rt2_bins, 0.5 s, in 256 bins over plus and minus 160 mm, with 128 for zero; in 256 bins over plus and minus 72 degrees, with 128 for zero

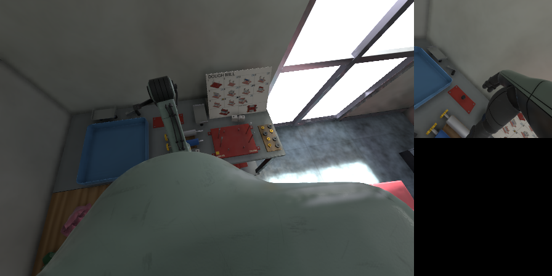R 595 8 1150, 0 0 -100, 100 0 0, 115, tips 19 -13 147, 30 125 149, 8 126 150, -14 48 82. Base. Camera 89 -22 1751, 43 -15 -89, -34 -94 0

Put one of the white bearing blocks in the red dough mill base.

0 117 133 101 128 128 146 34 128 136 129 128 117 128 128 119 128 128 128 128 128 128 128
